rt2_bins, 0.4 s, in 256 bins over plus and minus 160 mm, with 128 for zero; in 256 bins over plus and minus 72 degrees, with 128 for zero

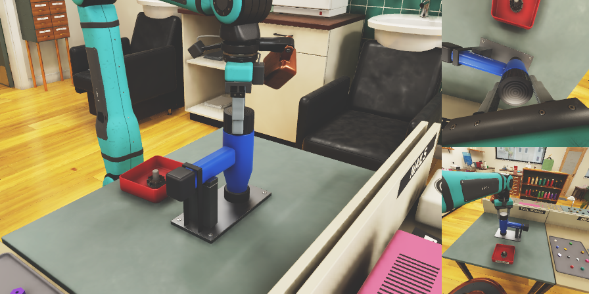R 500 -125 180, 0 0 -100, -45 89 0, 58. Camera 870 -783 477, -48 77 -42, 85 53 1

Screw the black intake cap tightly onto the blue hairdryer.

0 128 128 127 128 128 46 143
